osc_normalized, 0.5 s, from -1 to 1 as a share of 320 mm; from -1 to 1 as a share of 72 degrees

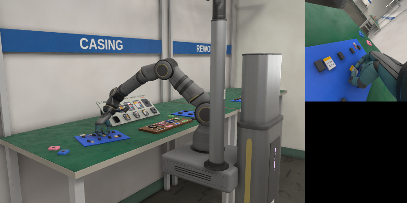R 509 212 5, 0 0 -100, 7 100 0, 5, tips 15 26 91, 15 51 92, 6 36 62. Base. Camera -472 998 364, 64 -76 -15, -77 -64 -2

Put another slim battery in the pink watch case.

[0.000, 0.000, 0.000, 0.000, 0.000, 0.000, 0.96, -0.001, 0.006, -0.002, 0.000, -0.006, 0.000, 0.000, 0.000, -0.010, 0.000, 0.000, 0.000]
